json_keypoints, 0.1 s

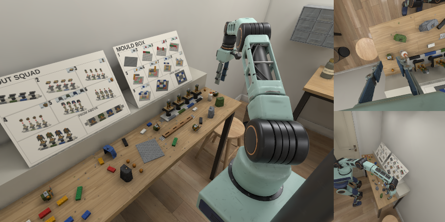R 503 -481 128, 1 1 -100, -9 100 1, 50. Base. Camera -35 394 635, 60 -51 -61, -64 -77 1
{"arm": {"points": [502.0, -482.2, 247.5, 506.0, -515.2, 127.1, 499.7, -445.9, 128.0]}, "base": [0.0, 0.0, 0.000]}

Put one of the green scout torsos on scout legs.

{"arm": {"points": [511.9, -481.9, 217.5, 516.1, -515.4, 97.1, 509.6, -445.6, 97.9]}}
